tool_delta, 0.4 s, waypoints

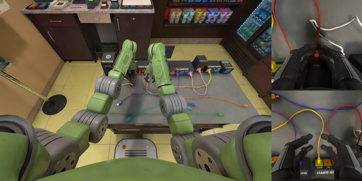R 115 597 469, 0 100 -1, -100 0 2, 21, tips 19 -19 147, 18 19 147, -18 19 147, -18 -19 147. L -40 625 533, 0 100 -4, -100 0 4, 0, tips 18 5 146, 18 -6 145, -18 -11 146, -18 12 146. Base. Head 0 58. Camera 668, 0 85 53, 100 0 0

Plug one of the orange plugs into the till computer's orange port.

R533502503500501525499t500499499i500500500m500500500r500500500 L505500492500500500524t500514501i500487501m500492501r500508501 B500500500 E499500
